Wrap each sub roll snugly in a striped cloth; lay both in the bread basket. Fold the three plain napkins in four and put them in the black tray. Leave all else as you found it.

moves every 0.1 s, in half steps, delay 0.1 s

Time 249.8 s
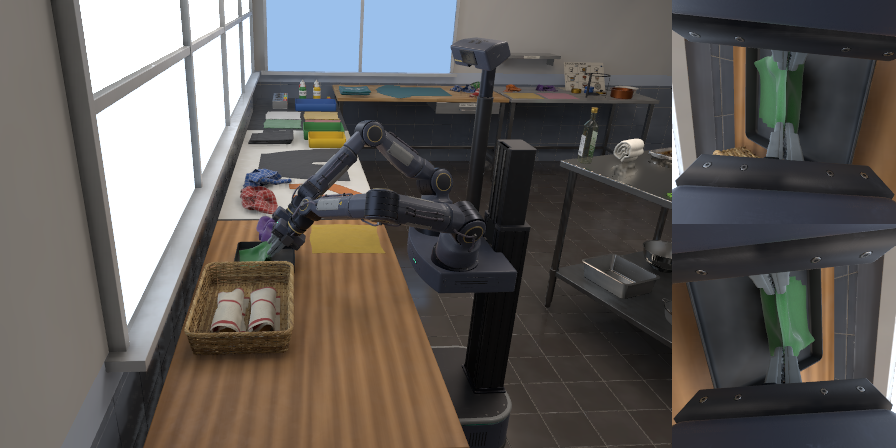C522 R445711706439577483422437495002e534616747 L447711683437577508577563505002e536640626

R523514502 L523514502499500503500
R524514501499500503500 L523514502
R523514502 L523516502
R523516502 L523514502
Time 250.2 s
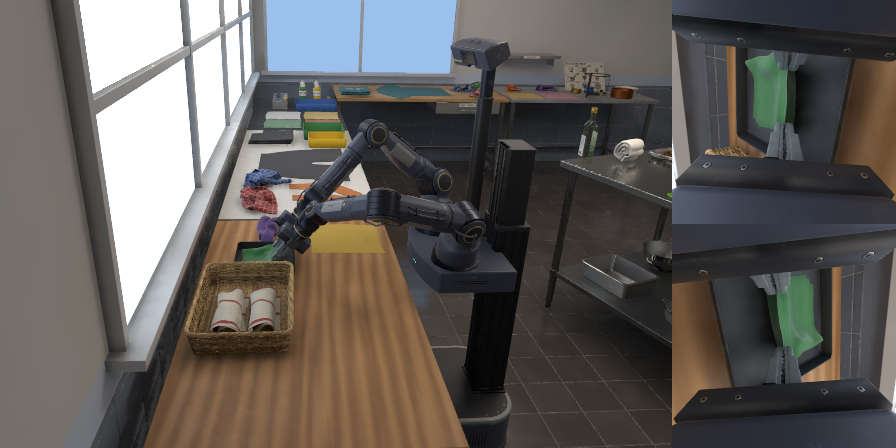C522 R449714706438576483423436495002e537615741 L452714684436576508577564505002e537639624

R523514502 L521514503
R523512502501500502500 L521512503499500503500
R520510502 L520510502
R515508502 L515506502
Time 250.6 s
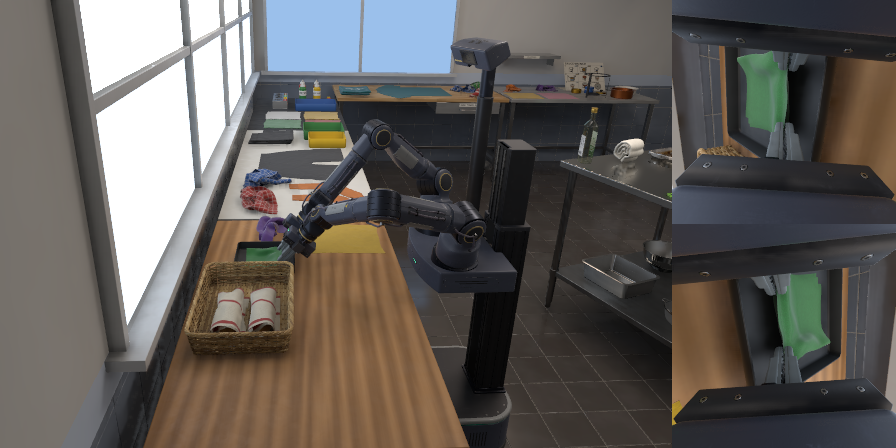C522 R454717706437576483424436495002e541614733 L456717684435576508576565505002e538639623

R511504502 L510504501
L506502501e498510497
hold
hold
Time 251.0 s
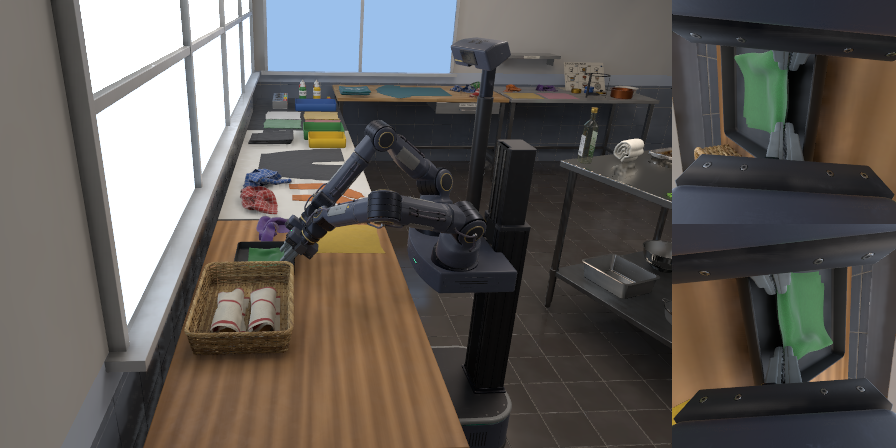C522 R455718706437576483423436495002e541614731 L457718684435576507576565505002e538640623

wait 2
R501496502498500501510 L503496501500500500510
hold
R503496501 L501496502
hold
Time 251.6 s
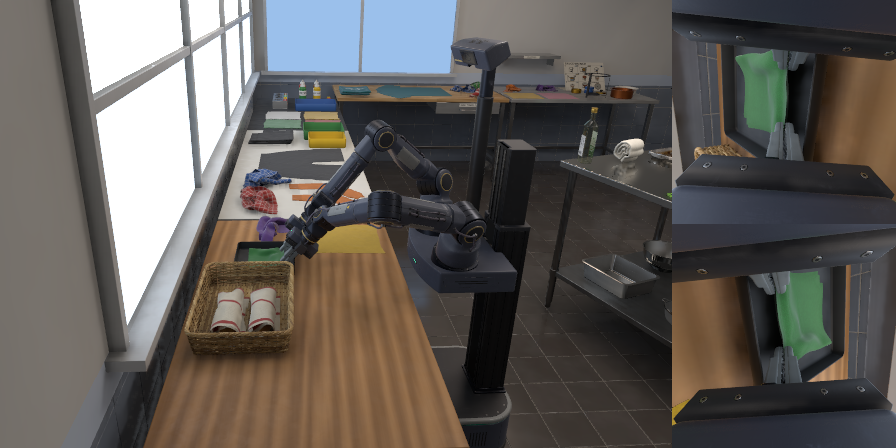C522 R455718706437576483424436495010e542614731 L457717684435576507576565505002e538640623

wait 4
L503498501
hold
hold
hold
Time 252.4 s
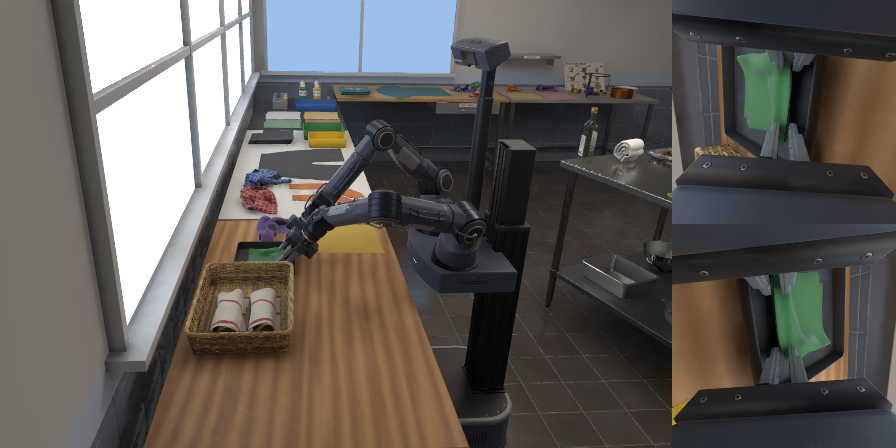C522 R455717706437576483424436495012e542614731 L457717684435576507576565505012e538640623

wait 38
R504498502
R507490503 L506490501
R509482504 L510482501
R512478504 L512478500
R512480504 L513478499
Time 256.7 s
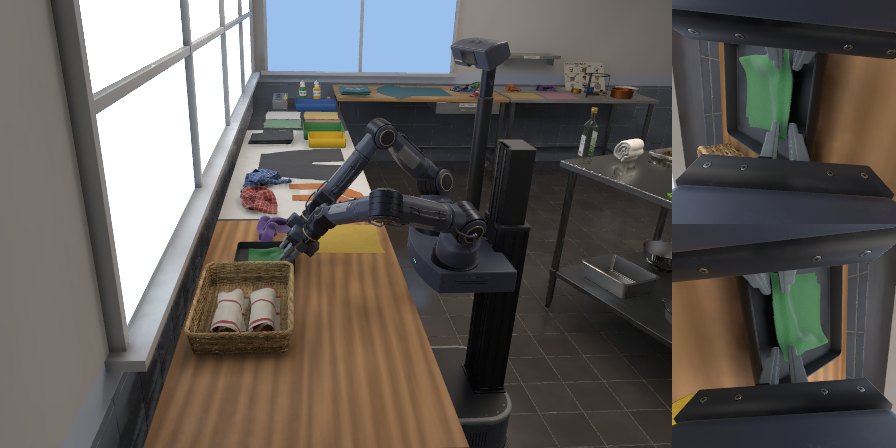C522 R456715707437576483424436495012e543612733 L458715684435576508576565505012e539638622

R511480502 L512478500
R512482504 L512480500
R512484504501502497500 L510484501501498497500
R510486505500504493503e487492554 L510486501500498493503
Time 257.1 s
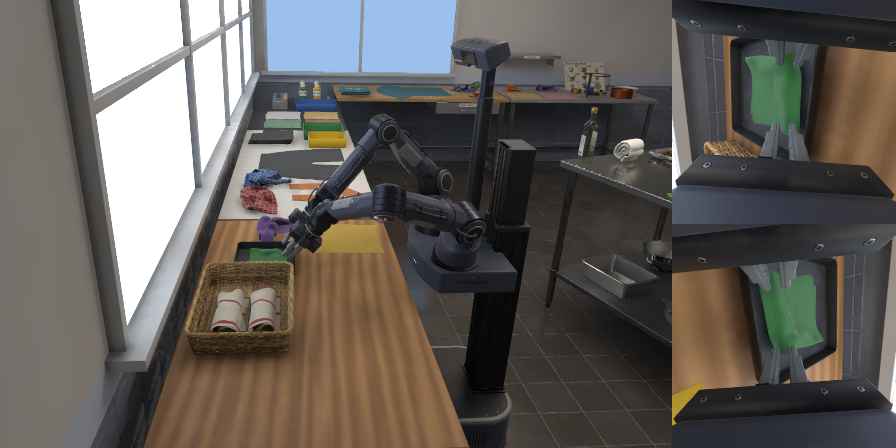C522 R458711707438576483423436496012e545608736 L461711684436576507577564505012e541634622

R510486508500506488500e478494573 L511482502502496489500
R514478510499506487506e480494581 L515478502503494486506
R521472510498508482500 L520474502503494482500
R524470511499508479509 L522472500502494480503
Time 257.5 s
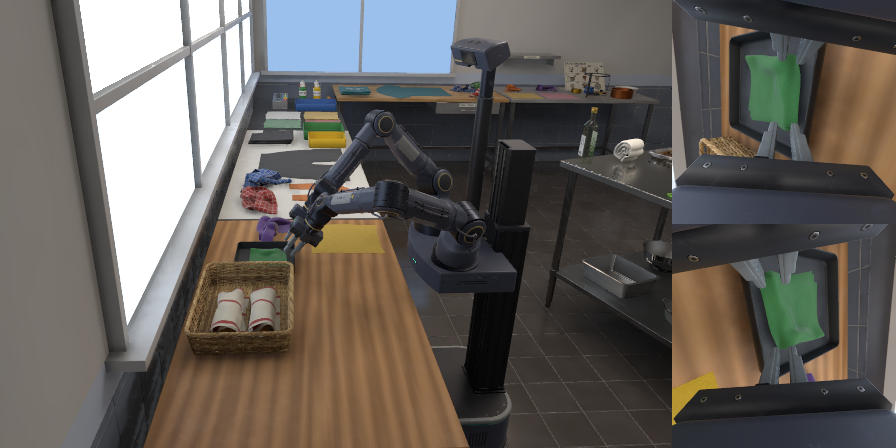C522 R461707709445582486417444500018e542607751 L463707684443582507582556509018e542632622

R524470511498508478500 L523470502503492479500
R524472511497508481500 L523472502503492479500
R521474510498508482500 L520472502503494482500
R518476510499508484503 L518476503502494485503
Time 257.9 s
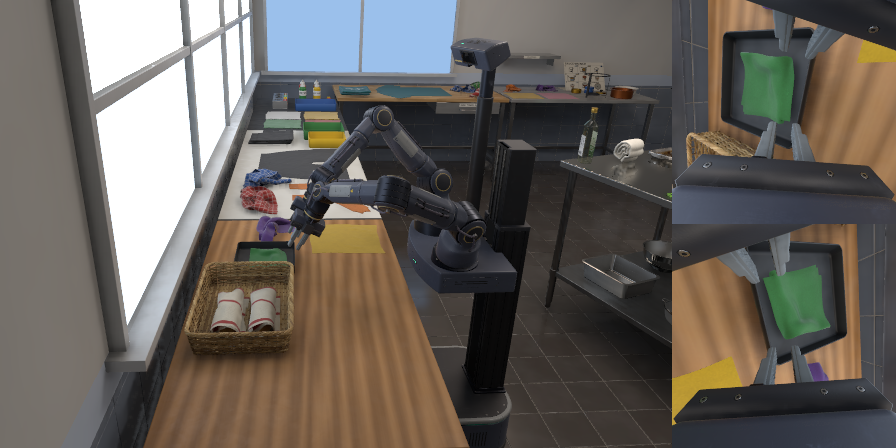C522 R466701711457589488410457506021e542606760 L468701684456590506589543515021e543629623

R514482508499506487500 L515482502501496487500
R512488504499504491500 L510488501501498490500
L507492500
R503496501
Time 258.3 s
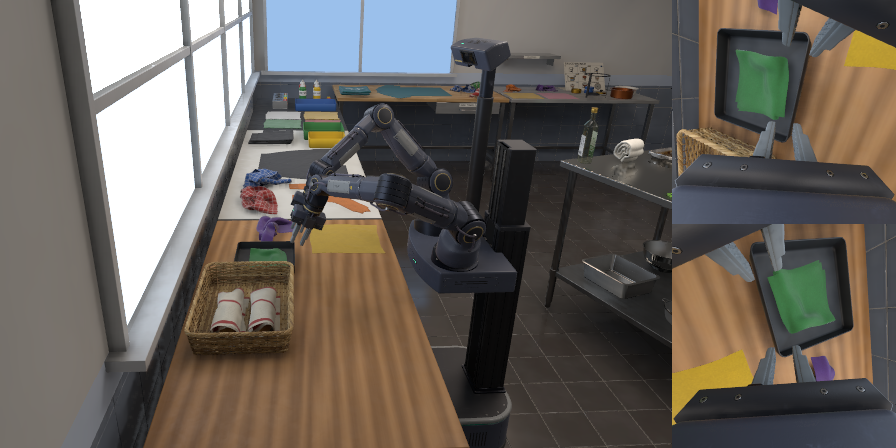C522 R468698712463592489407463509024e542605763 L470698684463593506592536517024e543628624

hold
hold
R512500511501504497500 L504498507502494499500
R526500522498510494503 L509498514502490496503
R541498535497516492500 L512498523501484494500
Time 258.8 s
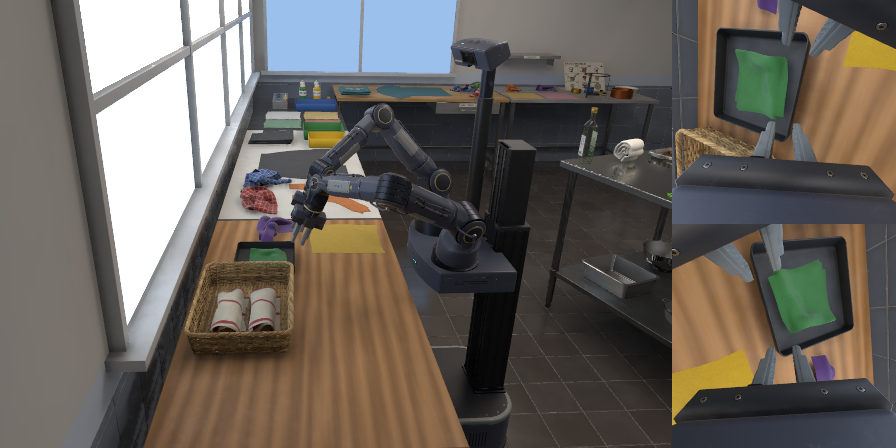C522 R469698713464593490407465511024e543604764 L470698685463593506591535520024e543628625

R551498543498520489504 L515500528502478492505e483504525
R561498551499524487500 L520500535502474489500
R569500556499528487500 L522500538503472486503
R571500556498530485500 L522500543503470486500
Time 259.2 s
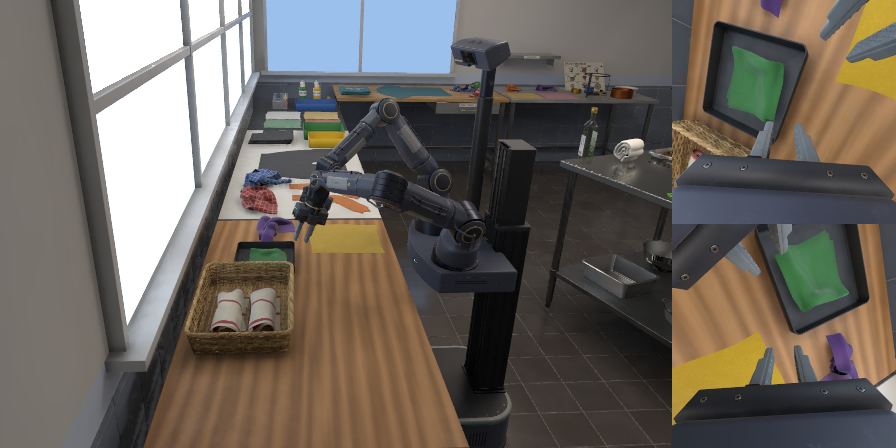C522 R480698723470595493407473526028e550598769 L473698691469595502589529535032e539628631

R570500550499530484505 L521500544504468488500
R565500546499530484500 L521498544504470488500
R563500540498530485500 L521500544504470488504
R563500536498530485500 L517500546504468491500
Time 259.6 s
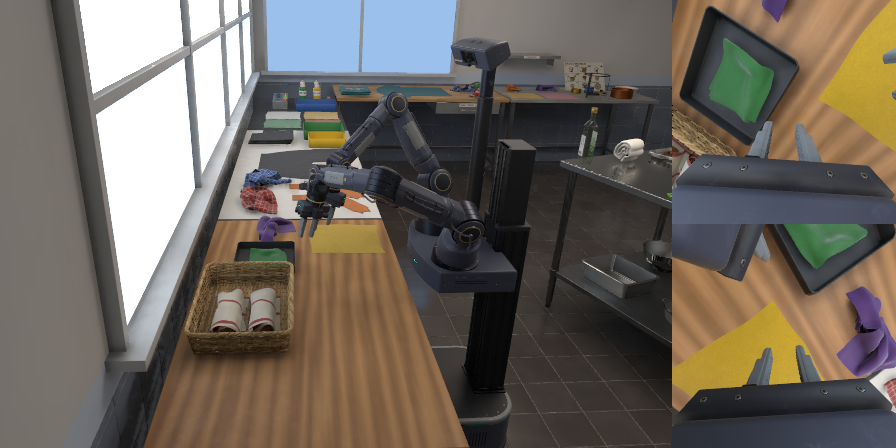C522 R494699734479598497413483547033e558594774 L477698700478598498581519555036e536628641

R560500531499532487503 L516500547505468492500e485510540
R557498526498532489500 L517500546506468494500e486512537
R553500523497532492500 L516502544504468495500
R550502523498532494500 L515502545503468493500
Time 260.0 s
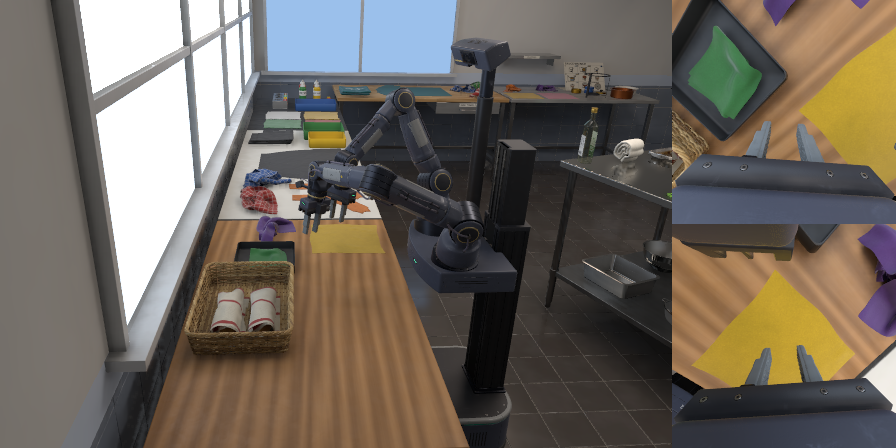C522 R506699740488599499426491566036e565591777 L481699710484599497566512574036e533629649

R551502520498532494503 L514504548505468492504
R550504518498532494500 L514504548505468492500
R547506518498534494500 L515506550505468492505
R546506516498534494500 L515506550503468493500
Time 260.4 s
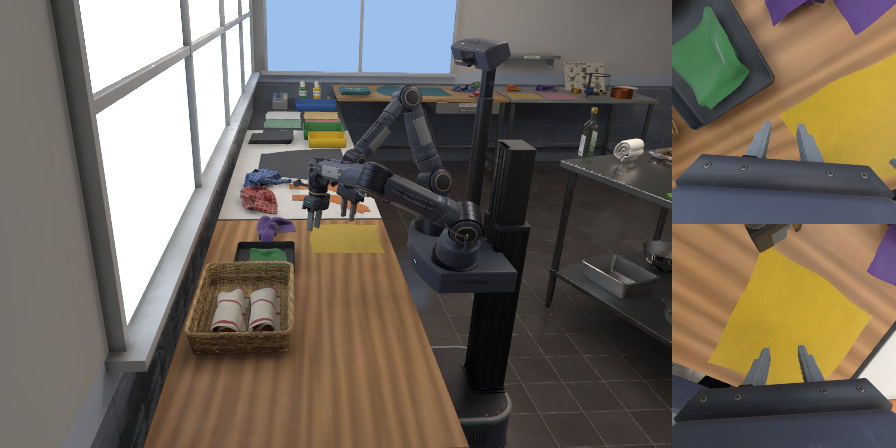C522 R517700745492600500443495582039e571590779 L483700721491600497547507588041e531631659

R546508516498534494503 L515508550503468493500
R544510513498532494500 L513508551506468494500
R542512511498534494500 L513510554506466494503e492522543
R538512507498532494500 L513510554504468495500e493524545
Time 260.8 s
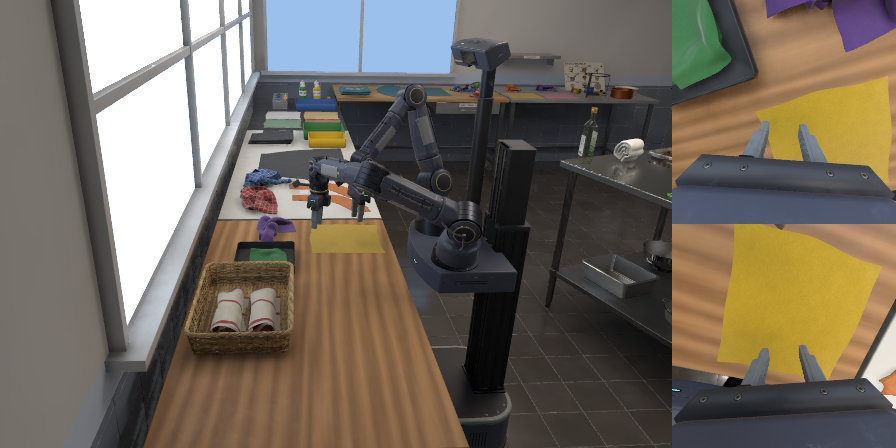C522 R526702748497600501466498594042e574588780 L486702732496600498525502597044e530634669

R537516505498532494500 L514514552504470495500
R533526503500530496500 L513528551502474496500
R526534500499526498500 L509540544502478499500
R519536500500520500500 L508540535500482500500
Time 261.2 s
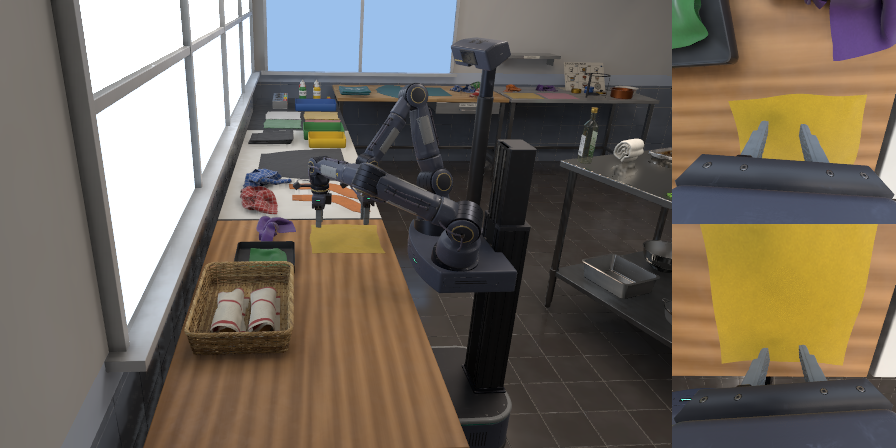C522 R533707749500600500488500599042e573588779 L488707743500600500504500600044e529639678

R512532500500512500500 L505528523501488502500
R507518500500506500500 L505514511
R503506498
L502498499500500500500
